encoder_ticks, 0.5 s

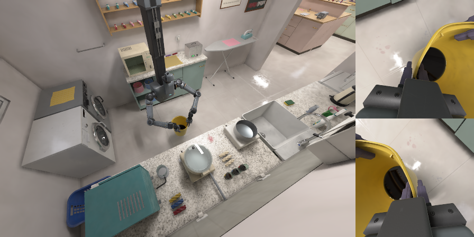R joints 42 29 -52 90 -70 -33 76, 513 -80 417, 21 35 -91, 73 -68 -9, 17. L joints 60 35 -81 92 -56 -19 88, 514 81 416, 20 -36 -91, -73 -67 10, 17. Torso joints 20. Base. Camera 1225 -574 2045, -47 31 -83, 58 81 -3
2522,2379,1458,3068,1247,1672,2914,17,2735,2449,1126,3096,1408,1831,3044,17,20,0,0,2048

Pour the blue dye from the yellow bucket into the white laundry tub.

2528,2376,1459,3049,1245,1699,2918,0,2739,2449,1121,3084,1416,1857,3050,0,38,0,0,2048
